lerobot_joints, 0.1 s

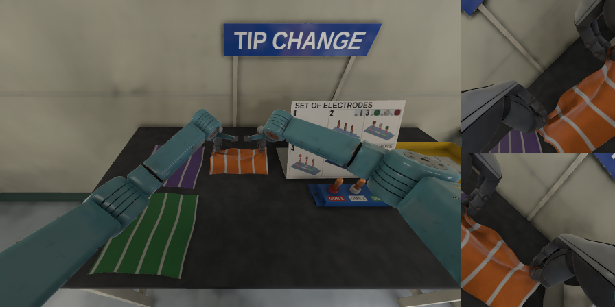R joints 80 22 -79 72 40 -65 59, 666 -124 88, 6 0 -100, 100 -3 6, 0, tips 15 39 123, 21 52 125, 4 51 124. L joints 65 2 -46 63 14 -72 39, 672 52 88, 7 0 -100, -100 3 -7, 0, tips 16 -37 124, 22 -49 125, 4 -51 124. Torso joints 296. Base. Head 0 43. Camera 156 0 536, 73 0 -68, 0 -100 0
{"right_j1.pos": 80.2, "right_j2.pos": 22.1, "right_j3.pos": -79.5, "right_j4.pos": 72.4, "right_j5.pos": 39.5, "right_j6.pos": -64.6, "right_j7.pos": 59.2, "right_grip.pos": 0, "right_thumb_x.pos": 15.2, "right_thumb_y.pos": 38.8, "right_thumb_z.pos": 123.3, "right_index_x.pos": 21.1, "right_index_y.pos": 51.6, "right_index_z.pos": 124.9, "right_middle_x.pos": 4.1, "right_middle_y.pos": 50.5, "right_middle_z.pos": 123.8, "left_j1.pos": 64.6, "left_j2.pos": 2.3, "left_j3.pos": -45.8, "left_j4.pos": 62.9, "left_j5.pos": 14.4, "left_j6.pos": -72.4, "left_j7.pos": 38.7, "left_grip.pos": 0, "left_thumb_x.pos": 15.9, "left_thumb_y.pos": -36.6, "left_thumb_z.pos": 124.1, "left_index_x.pos": 21.8, "left_index_y.pos": -49.3, "left_index_z.pos": 125.2, "left_middle_x.pos": 4.1, "left_middle_y.pos": -50.7, "left_middle_z.pos": 124.1, "t1.pos": 295.6, "forward.pos": 0.0, "left.pos": 0.0, "turn_left.pos": 0.0, "pan.pos": -0.1, "tilt.pos": 43.0}

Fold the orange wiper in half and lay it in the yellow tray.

{"right_j1.pos": 80.8, "right_j2.pos": 23.1, "right_j3.pos": -79.0, "right_j4.pos": 75.0, "right_j5.pos": 39.0, "right_j6.pos": -66.0, "right_j7.pos": 60.0, "right_grip.pos": 0, "right_thumb_x.pos": 16.2, "right_thumb_y.pos": 48.4, "right_thumb_z.pos": 120.0, "right_index_x.pos": 20.1, "right_index_y.pos": 42.6, "right_index_z.pos": 121.9, "right_middle_x.pos": 4.1, "right_middle_y.pos": 50.0, "right_middle_z.pos": 123.6, "left_j1.pos": 64.6, "left_j2.pos": 2.9, "left_j3.pos": -45.6, "left_j4.pos": 65.7, "left_j5.pos": 13.9, "left_j6.pos": -74.0, "left_j7.pos": 39.1, "left_grip.pos": 0, "left_thumb_x.pos": 16.8, "left_thumb_y.pos": -48.9, "left_thumb_z.pos": 120.2, "left_index_x.pos": 20.0, "left_index_y.pos": -38.6, "left_index_z.pos": 120.4, "left_middle_x.pos": 4.3, "left_middle_y.pos": -49.8, "left_middle_z.pos": 123.2, "t1.pos": 295.6, "forward.pos": 0.0, "left.pos": -0.1, "turn_left.pos": 0.0, "pan.pos": -0.1, "tilt.pos": 43.0}
